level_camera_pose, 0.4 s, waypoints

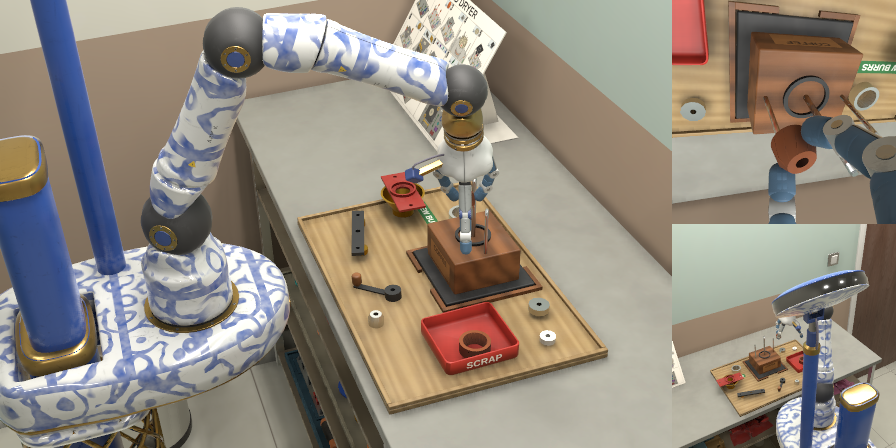R 163 885 1335, 8 95 32, 11 -32 94, 87, tips 0 -112 126, 20 10 149, -19 9 149. Base. Camera 1115, -3 57 82, 100 6 0
R541721584508595532511468594087t500500500i500500500m500500500 B500500500

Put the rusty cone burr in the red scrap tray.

R535750559496597523475477594072i495498499m505499499
